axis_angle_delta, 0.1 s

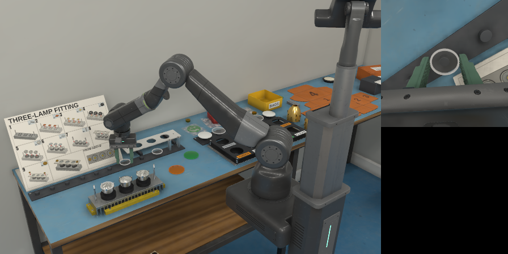R 610 329 29, 0 0 -100, 51 86 0, 47. Base. Camera -808 946 975, 74 -50 -46, -56 -83 -1

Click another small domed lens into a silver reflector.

position: -0.2 0.1 1.2; gripper: 3.8
base: 0.0 0.0 0.0
